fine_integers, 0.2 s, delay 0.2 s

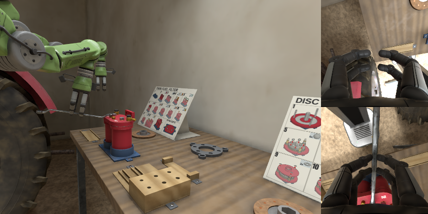R 329 97 971, -21 5 -98, 27 96 -1, 6, tips 19 -10 146, 18 11 146, -18 9 145, -18 -12 146. L 529 458 1032, 0 0 -100, -24 -97 0, 15, tips 19 15 131, 18 -16 131, -18 -15 131, -18 16 131. Base. Camera 195 -734 1109, 54 83 -14, 84 -54 2
32853,9703,97075,-4037,-28948,-352,570,1921,-1025,14562,1842,1145,14584,-1843,937,14511,-1842,-1240,14577,52898,45812,103186,31157,-3739,-64,1504,1865,1549,13070,1842,-1555,13098,-1842,-1540,13058,-1842,1566,13083,0,0,0

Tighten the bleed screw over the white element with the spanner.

33546,11341,97091,-6108,-28557,-665,0,1889,1785,12810,1842,-2741,11966,-1842,-2478,12302,-1842,2692,11989,52854,45797,103211,31154,-3737,-63,1511,1865,1589,13070,1842,-1557,13091,-1842,-1469,13062,-1842,1575,13076,9,17,1
